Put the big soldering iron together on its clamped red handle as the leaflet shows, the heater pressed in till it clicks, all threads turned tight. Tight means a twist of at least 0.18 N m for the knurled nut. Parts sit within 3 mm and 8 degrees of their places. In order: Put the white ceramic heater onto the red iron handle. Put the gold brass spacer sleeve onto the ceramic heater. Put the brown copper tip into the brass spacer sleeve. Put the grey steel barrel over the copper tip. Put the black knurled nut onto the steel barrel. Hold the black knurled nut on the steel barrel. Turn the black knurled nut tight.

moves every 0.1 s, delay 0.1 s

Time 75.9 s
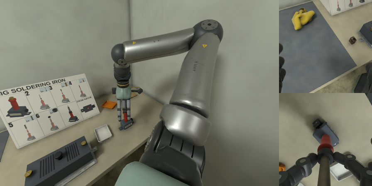C530 R481593361499600501488501401021t500480644i523578645m500519646r477578645e553503344 L358560218485567573598503517126t500576645i523426647m500426647r477426647e407554121 E433531

R502500500499554501500
R502500500499554500500
R502500500499554500500e499505505
R502500500500553501500e497495496
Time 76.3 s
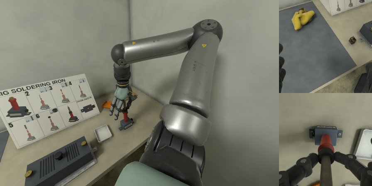C530 R481593361500600500419500441021t500481644i523578645m500520646r477578645e553504344 L358560218485567573598503517126t500576645i523426647m500426647r477426647e407554121 E433531

R502500500500554501500e498494495
R502500500500554501500
R502500500499553501500
R502500500499553501500e498498500
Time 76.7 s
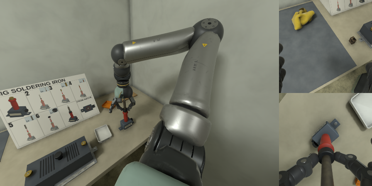C530 R481593361500600501402499519021t500481644i523578645m500520646r477578645e553504344 L358560218485567573598503517126t500576645i523426647m500426647r477426647e407554121 E433531

R502500500499554501500e496492495
R502500500499554501500t500506498m500486496
R502500500500551501500
R502500500500531500500
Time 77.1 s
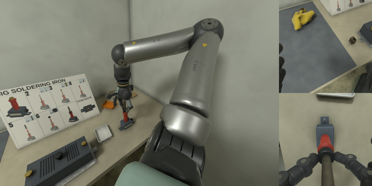C530 R481593361500600501445499584021t500480644i523578645m500519646r477578645e553504344 L358560218485567573598503517126t500576645i523426647m500426647r477426647e407554121 E433531

hold
R502500500500502500500
hold
hold
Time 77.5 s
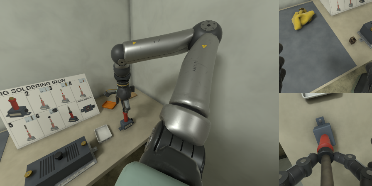C530 R481593361500600501454499589021t500480644i523578645m500519646r477578645e553504345 L358560218485567573598503517126t500576645i523426647m500426647r477426647e407554121 E433531

R503500500499498500500t500506498m500491497
R502500500499496500500t500502499m500497499
R502500500500496499500t500499500m500501500
R502500500500493499500
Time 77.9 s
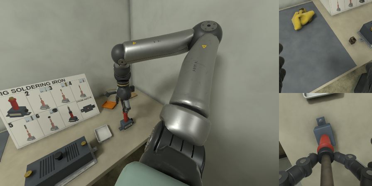C530 R481593361500600501451499587023t500479644i523578645m500520646r477578645e553504345 L358560218485567573598503517126t500576645i523426647m500426647r477426647e407554121 E433531

R502500500500475500500t500499500
R501500500501456500500t500499500m500501500e498492494
R501500499501447499500t500496500m500503500
R501499499500446499500t500496500m500504500
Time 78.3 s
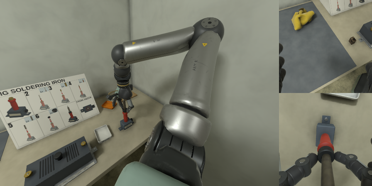C530 R481593361500600501412500547027t500478644i523578645m500522647r477578645e552501342 L358560218485567573598503517126t500576645i523426647m500426647r477426647e407554121 E433531

R501499499500447499500m500504500
R501499500501447499500m500502500
R501500500501447499500t500498500i500510495r500510495e499503502
R501500500500447499500i500514492r500514492
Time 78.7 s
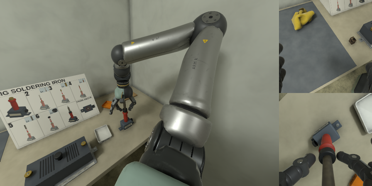C530 R481593361500600501405501468033t500475644i523579645m500525647r477579645e552500341 L358560218485567573598503517126t500576645i523426647m500426647r477426647e407554121 E433531

R500499500500447500500i500517489r500514492
R501499500501446500500i500515489r500512492
R501499499501447499500i500511492r500511492e500503505
R501499499501447499500r500509493
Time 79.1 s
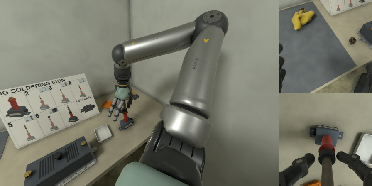C530 R481593361500600501458501409034t500474644i523598633m500525647r477596635e552500341 L358560218485567573598503517126t500576645i523426647m500426647r477426647e407554121 E433531

R501500500500447499500i500504497r500506494
R501500500501447499500i500503498e496496497
R501499499501447499500r500502498e499504504
R501499499501447499500r500504496
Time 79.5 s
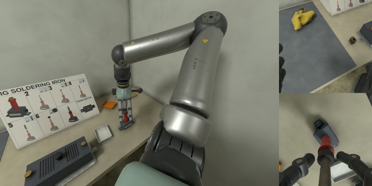C530 R481593361500600501538501407034t500474644i523603629m500525647r477599633e552500341 L358560218485567573598503517126t500576645i523426647m500426647r477426647e407554121 E433531

R501500500500447499500r500504496
R501500500500447499500e497497498
R501499500501447499500r500504496e501505505
R501499500501447500500r500504496
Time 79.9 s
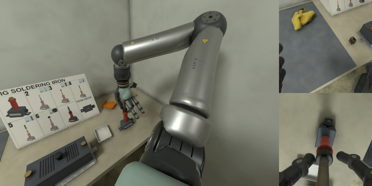C530 R481593361500600501593500463034t500473644i523603629m500525647r477599633e552500342 L358560218485567573598503517126t500576645i523426647m500426647r477426647e407554121 E433531

R501499500500446500500r500504496
R501499499501447499500e496496497
R501499499501446499500e499504504
R501500499500446499500
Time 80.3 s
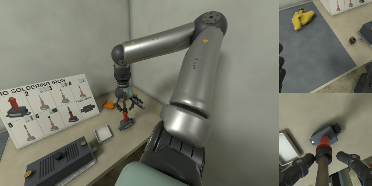C530 R481593361500600501590500543034t500473644i523603629m500525647r477599633e552500341 L358560218485567573598503517126t500576645i523426647m500426647r477426647e407554121 E433531

R501500500500447499500r500504496
R501499500501447499500
R501499499501447500500e498497497
R501499499500450500500e501506505
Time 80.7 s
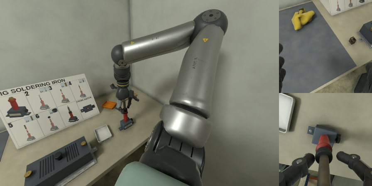C530 R481593361500600501531499595034t500473644i523603629m500525647r477598633e552498340 L358560218485567573598503517126t500576645i523426647m500426647r477426647e407554121 E433531

R501499500500469500500r500504496
hold
hold
R501500499
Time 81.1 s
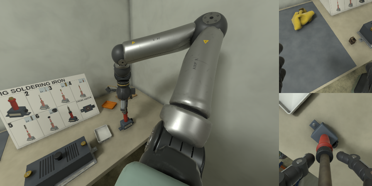C530 R481593361500600501504499600034t500473644i523603629m500525647r477598633e552500341 L358560218485567573598503517126t500576645i523426647m500426647r477426647e407554121 E433531

R501500499500500500500r500504496
hold
Rt500503501m500496500r500505496
R499499499t500504501m500495500
Rt500504500m500495500
Rt500505500m500495500
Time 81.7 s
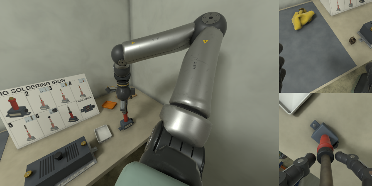C530 R481593361500600500504500600027t500476645i523603629m500521647r477601631e552499341 L358560218485567573598503517126t500576645i523426647m500426647r477426647e407554121 E433531

Rt500506500m500495500
Rm500498500
Rt500502499m500496498
Rt500506498i500498502m500488496r500499501
R501500500500512500500t500511495i500494505m500481492r500496504
R501500500500534500500t500513495i500494505m500479492r500493506
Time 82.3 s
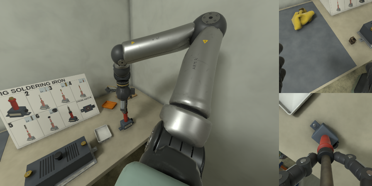C530 R481593361500600501511499599021t500480645i523601631m500519646r477601631e552500341 L358560218485567573598503517126t500576645i523426647m500426647r477426647e407554121 E433531

R501499500500549501500t500513495i500493505r500492506
R501499500500553501500i500494505r500493505
R501499500499554501500i500493505r500494504
R501499500499554501500i500493504r500493504e498500501
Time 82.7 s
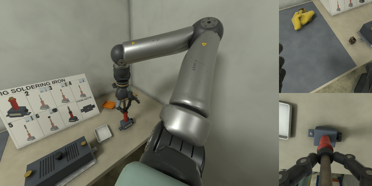C530 R481593361500600501578500563020t500480645i523594637m500518646r477592638e553503344 L358560218485567573598503517126t500576645i523426647m500426647r477426647e407554121 E433531

R501499500500554501500i500493504r500493504e497496497
R501499500500554501500i500493504r500493504
R501499500500554501500i500493504r500493504
R501499500499554501500i500493504r500494503e498500502
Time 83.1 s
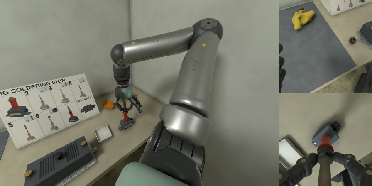C530 R481593361500600501599500486020t500480645i523585642m500518646r477584642e553504344 L358560218485567573598503517126t500576645i523426647m500426647r477426647e407554121 E433531

R501499500499554501500e497493496
R501499500500554501500i500496502r500497501
R501499500500554501500t500513495i500497501r500497501
R502500500499554501500e499500501
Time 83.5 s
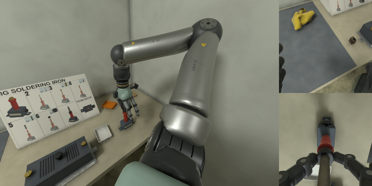C530 R481593361500600501556501417021t500480645i523579645m500518646r477579645e553504345 L358560218485567573598503517126t500576645i523426647m500426647r477426647e407554121 E433531

R502499500499553501500e497493495
R501499500500553501500
R502499500500554501500
R502499500500554501500e500504503
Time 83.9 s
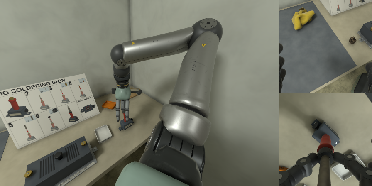C530 R481593361500600501479501402021t500480645i523578645m500518646r477578645e553504345 L358560218485567573598503517126t500576645i523426647m500426647r477426647e407554121 E433531

R502500500499554501500e496493495
R502499500499554501500
R502499499500555500500
R502500499500555501500e498503503
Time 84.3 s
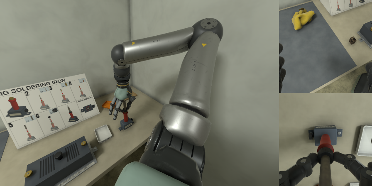C530 R481593361500600501413501450021t500480645i523578645m500518646r477578645e553503344 L358560218485567573598503517126t500576645i523426647m500426647r477426647e407554121 E433531

R501500499499553501500e497493496
R501499499499553501500
R502499499499554501500e499502502
R501499500500554501500
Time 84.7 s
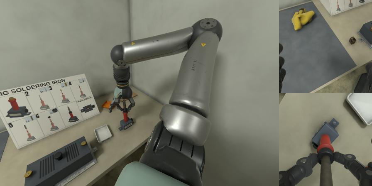C530 R481593361500600501404500529020t500480645i523578645m500518646r477578645e553503344 L358560218485567573598503517126t500576645i523426647m500426647r477426647e407554121 E433531

R501499499500554501500e498501501
R501499499499554501500e497495497
R501499499499542501500
R501499500500520500500
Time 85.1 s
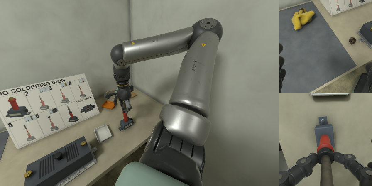C530 R481593361500600500449500586020t500480645i523578645m500518646r477578645e552503344 L358560218485567573598503517126t500576645i523426647m500426647r477426647e407554121 E433531

hold
hold
R501499499500498500500t500510497m500485495
R501499499500497500500t500503499m500495499
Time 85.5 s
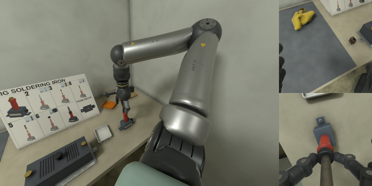C530 R481593361500600501452500588021t500480645i523578645m500519647r477578645e552503344 L358560218485567573598503517126t500576645i523426647m500426647r477426647e407554121 E433531

R501499500500497501500t500499500m500501500
R501499500500493500500
R501500499500475500500t500499500
R501500499501457499500t500499500m500501500e497492494
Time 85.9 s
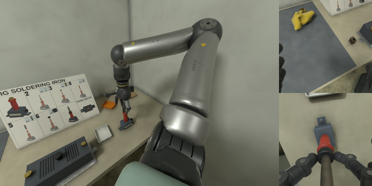C530 R480593361500600500436500577024t500478645i523578645m500521647r477578645e552502344 L358560218485567573598503517126t500576645i523426647m500426647r477426647e407554121 E433531

R501499500501449499500t500497500m500502500
R501499499500447499500t500494500i500508496m500505500r500508496
R501499500500447499500t500495500i500516491r500514492e499499499
R501500500501447499500i500517490r500514492e500503503
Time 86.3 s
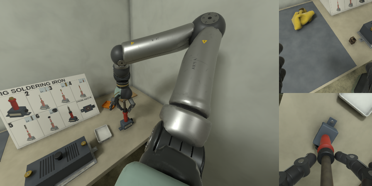C530 R481593361500600501400500508032t500474645i523585642m500524647r477584642e551500341 L358560218485567573598503517126t500576645i523426647m500426647r477426647e407554121 E433531

R501500500500447500500i500515490r500513492
R501499500500447499500i500510492r500510493
R501499500501446499500i500507494r500508494e498499500
R500499499501446499500r500507494e500504504
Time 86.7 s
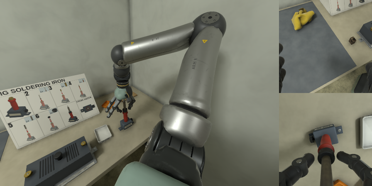C530 R481593361500600501426501433035t500473645i523600631m500526647r477597633e552500341 L358560218485567573598503517126t500576645i523426647m500426647r477426647e407554121 E433531

R501500499500447499500i500503498r500505496
R501500500500447499500
R501499500501447499500e499499501
R501499500501446500500e501504504
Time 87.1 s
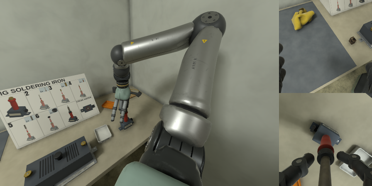C530 R481593361500600501498501400035t500473645i523603629m500526647r477602629e551500341 L358560218485567573598503517126t500576645i523426647m500426647r477426647e407554121 E433531

R501500500500447500500
R501499500501447499500
R501499499501446499500e497500501
R500499499501447499500e500505505
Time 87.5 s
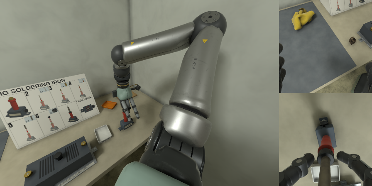C530 R481593361500600501571500430035t500473645i523603629m500526647r477602629e552500341 L358560218485567573598503517126t500576645i523426647m500426647r477426647e407554121 E433531

R501500500501447499500
R501500500500447499500
R501499499500447499500e499500501
R501499499501446499500e501505505
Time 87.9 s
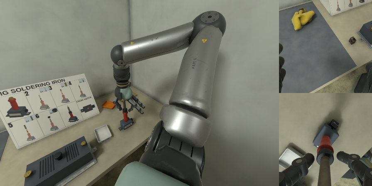C530 R481593361500600501600500503035t500473645i523603629m500526647r477602629e551499341 L358560218485567573598503517126t500576645i523426647m500426647r477426647e407554121 E433531

R501499500501447500500
R501499500500447500500
R501499499500446499500e498499500
R501500499501447499500e499504505
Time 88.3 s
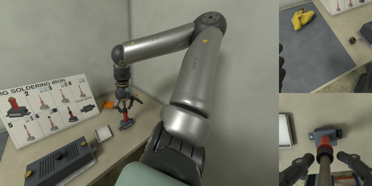C530 R481593361500600500566500575035t500473645i523603629m500526647r477602629e551500341 L358560218485567573598503517126t500576645i523426647m500426647r477426647e407554121 E433531

R501500500501447499500
R501499500501451499500
R501499499500470499500
R501499499500489500500
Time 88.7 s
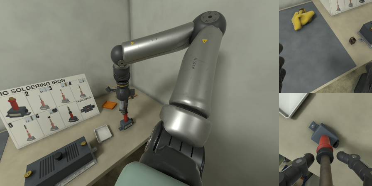C530 R481593361500600501505499600035t500473645i523603629m500526647r477602629e551499341 L358560218485567573598503517126t500576645i523426647m500426647r477426647e407554121 E433531

hold
R501500500
Rt500502500m500497500
Rt500505500m500494500
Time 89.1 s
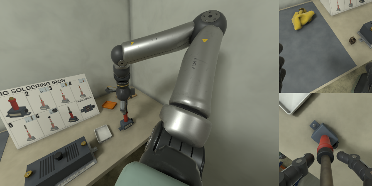C530 R481594361500600501504499600035t500473645i523603629m500526647r477602629e551499340 L358560218485567573598503517126t500576645i523426647m500426647r477426647e407554121 E433531

R501499500
Rt500505500m500494500
Rt500505500m500494500
Rt500505500m500494500
Rt500502499m500495498
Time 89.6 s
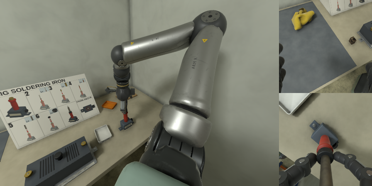C530 R481593361500600501504499600023t500478645i523603629m500519648r477602629e551499340 L358560218485567573598503517126t500576645i523426647m500426647r477426647e407554121 E433531

Rt500507497i500498502m500488495r500496503
Rt500511495i500494505m500481491r500494505
Rt500513495i500492506m500480491r500494505
R501499500500504500500i500493506m500480492r500494505
R501499500500523501500i500494505r500494505
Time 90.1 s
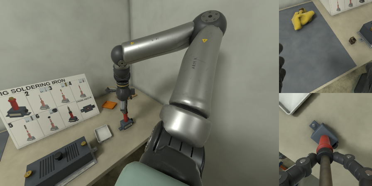C530 R481594361500600501506499600021t500479644i523595635m500517646r477596634e551499341 L358560218485567573598503517126t500576645i523426647m500426647r477426647e407554121 E433531

R501499499499543501500i500493505r500493505
R501499499499552501500i500494504r500493504
R501499500500554501500r500493504
R501499500500554501500i500496502r500493504
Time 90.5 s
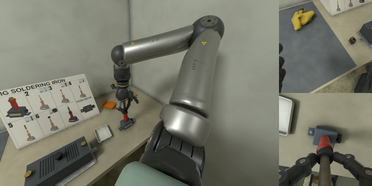C530 R481594361500600501571499570020t500479645i523589640m500517646r477588640e552502343 L358560218485567573598503517126t500576645i523426647m500426647r477426647e407554121 E433531

R500499500499554501500i500496503r500493504
R500499500499554501500i500495503m500481492r500493504e497497498
R500499500500554501500r500494503
R501499500500553501500i500501499r500495502e498501501
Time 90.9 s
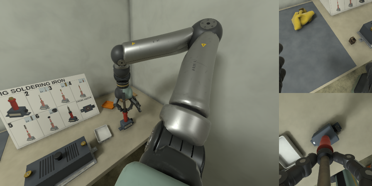C530 R481593361500600501600500496021t500479644i523584643m500517646r477581644e552503344 L358560218485567573598503517126t500576645i523426647m500426647r477426647e407554121 E433531

R501499501499554501500i500500499
R501499501499554501500i500499500e498498500
R501499501500554501500i500497502e497494496
R501499501500554501500i500495502
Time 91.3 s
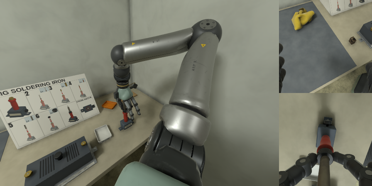C530 R481594361500600500565500424021t500479644i523583643m500517646r477577645e552503344 L358560218485567573598503517126t500576645i523426647m500426647r477426647e407554121 E433531

R501499501500554501500
R501499501500554501500i500498501e498498499
R501499501500555501500i500498501e497492495
R502499501500555501500
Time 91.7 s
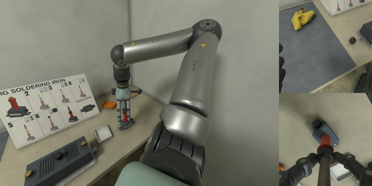C530 R480593361500600501489501401021t500480644i523580644m500518646r477577645e552502344 L358560218485567573598503517126t500576645i523426647m500426647r477426647e407554121 E433531

R502499501499554501500
R502499501499553501500e499502502
R502499500500554501500e497493495
R502499500500554500500
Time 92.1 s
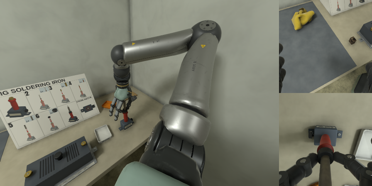C530 R480594361500600501420500441021t500480644i523578645m500518646r477577645e552503344 L358560218485567573598503517126t500576645i523426647m500426647r477426647e407554121 E433531

R502499500500554501500e499502502
R502499500500554501500e500502502
R502499500499554501500e497495496
R502499500499555501500
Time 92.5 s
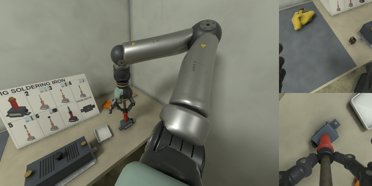C530 R480594361500600501402500518021t500480644i523578645m500518646r477577645e552503344 L358560218485567573598503517126t500576645i523426647m500426647r477426647e407554121 E433531

R502499499500554501500
R501499500500553501500e500504505
R501499500499550501500
R501499500499531500500
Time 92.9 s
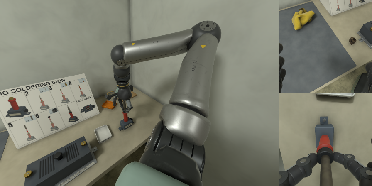C530 R480594361500600501444499583021t500480644i523578645m500518646r477577645e553505345 L358560218485567573598503517126t500576645i523426647m500426647r477426647e407554121 E433531

R501499500500511500500
hold
hold
R501499500500498500500t500509497m500485494
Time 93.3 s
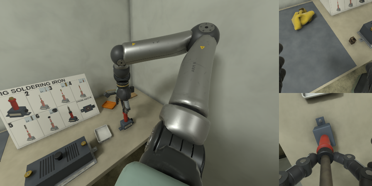C530 R481594361500600501453499588021t500480644i523578645m500518646r477577645e553505346 L358560218485567573598503517126t500576645i523426647m500426647r477426647e407554121 E433531

R501499500500497500500t500503499m500495498
R501499499500497500500t500499500m500501500
R501499499500493500500
R501499500500475500500t500499500
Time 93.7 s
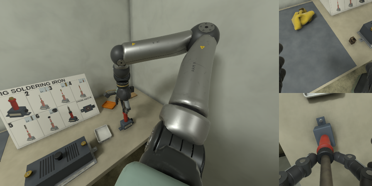C530 R481594361500600501447500585024t500478645i523578645m500520647r477577645e553505346 L358560218485567573598503517126t500576645i523426647m500426647r477426647e407554121 E433531

R501499500500457500500t500499500m500501500
R501499500501449499500t500497500m500503500e497491493
R501500499501447499500t500494500i500508496m500506500r500508496
R501500499500446499500t500495500i500514492r500514493
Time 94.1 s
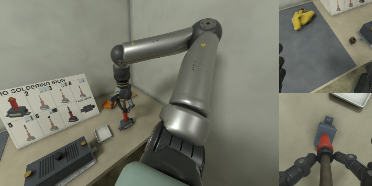C530 R481594361500600501404500528029t500476645i523579645m500522647r477578645e552502343 L358560218485567573598503517126t500576645i523426647m500426647r477426647e407554121 E433531

R501499500500447499500t500497500i500516491m500503500r500514492
R501499500501448499500i500513491r500516490e496491493
R501499499501446500500i500512491r500512491e499497498
R501499499500446499500r500510492e501504504
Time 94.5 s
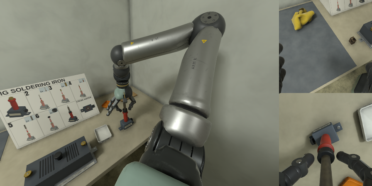C530 R481593361500600501414500450035t500473645i523596635m500525647r477598633e552500341 L358560218485567573598503517126t500576645i523426647m500426647r477426647e407554121 E433531

R501500500500447499500i500506495
R501500500501447499500i500503497r500502498
R501499500501446499500e499499500
R501499499500446499500e500504505
